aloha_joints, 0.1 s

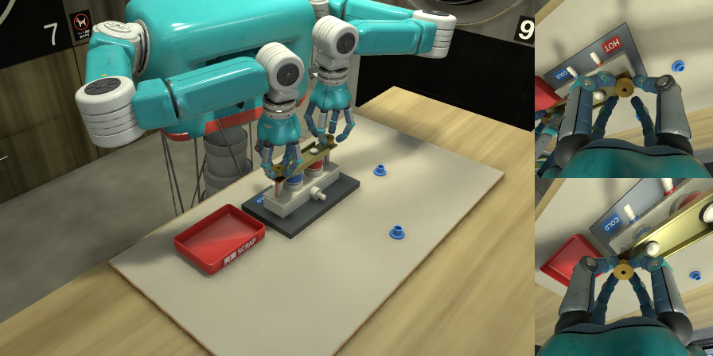R joints 89 41 -64 105 -86 97 -122, 423 -94 912, 0 0 -100, 91 41 0, 21, tips 0 -18 123, 17 0 123, 0 17 123, -18 0 123. L joints 89 35 -61 110 -86 100 -144, 381 59 920, 0 0 -100, -55 84 0, 35, tips 0 24 123, 24 0 123, 0 -24 123, -24 0 123. Torso joints 339. Base. Camera 1110 -539 1477, -69 42 -58, 52 85 -1
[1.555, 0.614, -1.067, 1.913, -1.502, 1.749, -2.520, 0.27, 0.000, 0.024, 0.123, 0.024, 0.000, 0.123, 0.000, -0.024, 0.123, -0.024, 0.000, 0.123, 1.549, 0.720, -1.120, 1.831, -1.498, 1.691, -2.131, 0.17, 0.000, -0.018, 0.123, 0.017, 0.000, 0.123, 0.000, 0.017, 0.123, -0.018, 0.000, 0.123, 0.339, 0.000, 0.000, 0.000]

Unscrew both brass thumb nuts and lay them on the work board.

[1.539, 0.610, -1.070, 1.921, -1.518, 1.746, -2.812, 0.21, 0.000, 0.020, 0.123, 0.019, 0.000, 0.123, 0.000, -0.020, 0.123, -0.019, 0.000, 0.123, 1.552, 0.722, -1.120, 1.839, -1.505, 1.693, -2.430, 0.05, 0.000, -0.016, 0.122, 0.014, 0.000, 0.122, 0.000, 0.014, 0.122, -0.016, 0.000, 0.122, 0.339, 0.000, 0.000, 0.000]
